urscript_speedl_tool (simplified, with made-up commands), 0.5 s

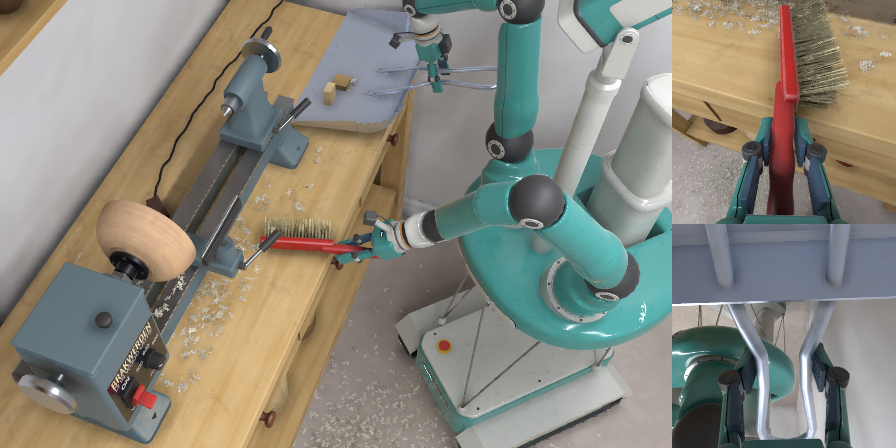R 253 1370 1396, 32 94 -11, 35 -1 94, 53. L 10 1431 920, -84 54 7, 8 0 100, 22. Camera 1440, -1 82 57, 100 1 0

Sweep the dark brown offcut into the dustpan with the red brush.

right: speedl(in_tool([0.001, 0.000, 0.001, 0.00, 0.00, 0.00]), a=5)
right: rq_move(28)
left: speedl(in_tool([-0.001, 0.002, 0.002, 0.00, 0.00, 0.00]), a=5)
left: rq_move(138)
